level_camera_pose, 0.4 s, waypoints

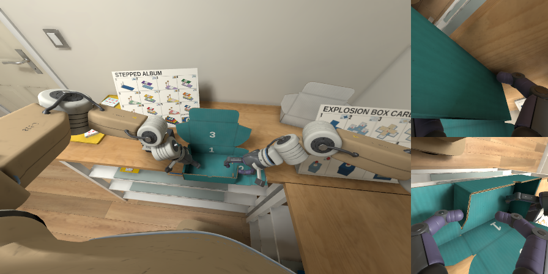R 108 511 255, -56 82 15, -81 -57 9, 48, tips 0 -33 130, 0 31 131. L -66 570 339, 26 89 37, -75 -5 66, 50, tips 0 35 133, 0 -31 130. Base. Head 12 50. Camera 575, 0 77 64, 100 0 0
R527628314444582515419443509048t500500500i500500500 L484642335526589537425495566050t500500500i500500500 B500500500 E500500

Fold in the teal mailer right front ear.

R515628313444582511419443509047t500501501i500501500 L483645334525589538425493566059t500501500i500491509
